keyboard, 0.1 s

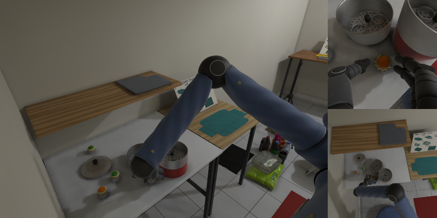R -102 804 716, 2 83 56, 100 0 -2, 63, tips 0 -43 177, 15 42 178, -15 42 178. Base. Camera 851, -2 49 87, 100 3 0

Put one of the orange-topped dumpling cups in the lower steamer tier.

> f3 w1 x23 thumb 0 2 0 index 0 -2 0 middle 0 -2 0
